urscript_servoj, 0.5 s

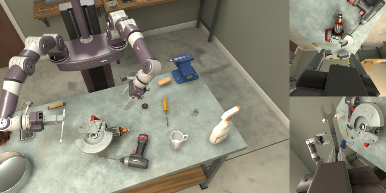R joints 23 58 16 40 -114 -101 158, 585 -196 1198, 4 96 -29, -15 -28 -95, 10. L joints 6 40 24 36 -145 -86 -114, 587 112 1210, -3 -58 -81, 97 -20 11, 80. Torso joints 827. Base. Camera 1205 40 2007, -60 16 -78, 30 95 -3
servoj([0.4017, 1.0105, 0.2821, 0.7058, -1.9927, -1.7598, 2.7583]) # right
rq_move(228) # right
servoj([0.1058, 0.7031, 0.4193, 0.6363, -2.5225, -1.5082, -1.9947]) # left
rq_move(39) # left
set_torso([0.827])
set_base([0.000, 0.000, 0.0000])

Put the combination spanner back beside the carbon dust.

servoj([0.4011, 1.0072, 0.2851, 0.7089, -1.9926, -1.7579, 2.7546]) # right
rq_move(254) # right
set_base([-0.002, 0.091, 0.0027])
